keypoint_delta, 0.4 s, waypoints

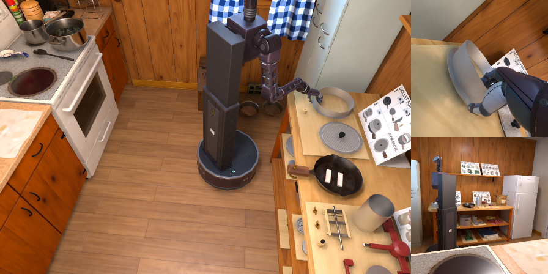R 740 1304 1394, 33 92 -21, 94 -33 3, 36, tips 13 15 104, 18 64 105, 4 64 105, -10 63 102, -23 65 92. Base. Camera 1352, 0 77 64, 100 0 0

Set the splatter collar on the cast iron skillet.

R500500500512496500488504500t500507500i500493500m500492500r500494500l500495500 B500500500
